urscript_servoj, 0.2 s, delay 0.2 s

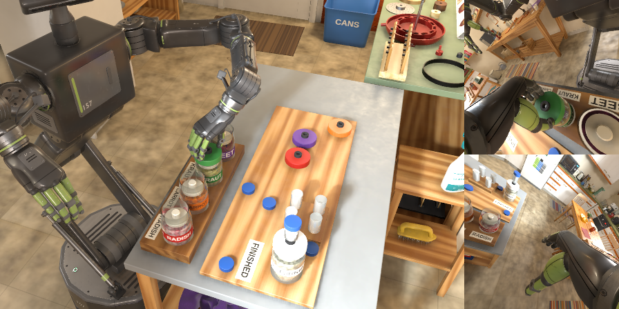R joints 53 83 -11 128 87 -98 39, 357 -352 282, 0 0 -100, 100 0 0, 96, tips 15 -12 123, 21 106 124, 4 106 125, -13 107 122, -28 104 102. L joints 94 36 -91 91 129 -74 -69, 430 71 148, 0 -4 -100, 47 88 -3, 56, tips 18 -11 125, 21 -82 125, 4 -82 125, -12 -83 121, -27 -85 109. Torso joints 375. Base. Camera 1018 -668 991, -42 61 -68, 83 56 0
servoj([0.9217, 1.4400, -0.1965, 2.2259, 1.5206, -1.7116, 0.6823]) # right
rq_move(0) # right
set_thumb([0.015, -0.012, 0.123]) # right
set_index([0.021, 0.106, 0.124]) # right
set_middle([0.004, 0.106, 0.125]) # right
set_ring([-0.013, 0.107, 0.122]) # right
set_little([-0.028, 0.104, 0.102]) # right
servoj([1.6433, 0.6325, -1.5908, 1.5863, 2.2433, -1.2916, -1.1984]) # left
rq_move(106) # left
set_thumb([0.018, -0.011, 0.125]) # left
set_index([0.021, -0.082, 0.125]) # left
set_middle([0.004, -0.082, 0.125]) # left
set_ring([-0.012, -0.083, 0.121]) # left
set_little([-0.027, -0.085, 0.109]) # left
set_torso([0.375])
set_base([0.000, 0.000, 0.0000])

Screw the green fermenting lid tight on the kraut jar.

servoj([0.9228, 1.4339, -0.2009, 2.2270, 1.5150, -1.7145, 0.6846]) # right
servoj([1.6113, 0.4073, -1.6166, 1.3275, 2.2644, -1.6825, -1.7535]) # left
rq_move(143) # left
set_thumb([0.016, -0.017, 0.124]) # left
set_index([0.022, -0.083, 0.126]) # left
set_middle([0.005, -0.082, 0.126]) # left
set_ring([-0.012, -0.078, 0.121]) # left
set_little([-0.027, -0.080, 0.109]) # left
set_torso([0.377])
set_base([0.000, 0.000, 0.0004])
